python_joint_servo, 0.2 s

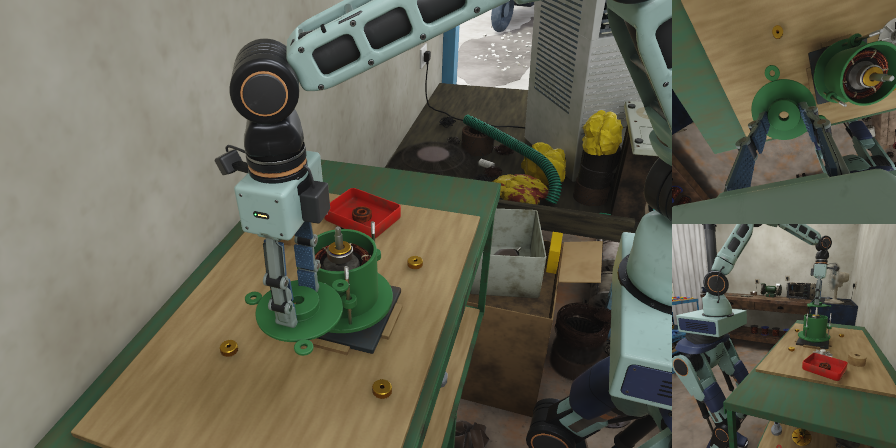R joints -38 26 -12 86 5 68 26, 486 259 199, 0 -1 -100, -1 -100 1, 53. Torso joints 375. Base. Camera 203 735 683, 35 -75 -57, -92 -37 -7
arm.servo_j([-0.672, 0.456, -0.207, 1.508, 0.087, 1.188, 0.460])
arm.gripper.move(0.053)
torso.move(0.375)
base.move(0.000, 0.000, 0.000)

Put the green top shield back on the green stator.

arm.servo_j([-0.616, 0.401, -0.220, 1.531, 0.082, 1.221, 0.392])
arm.gripper.move(0.040)
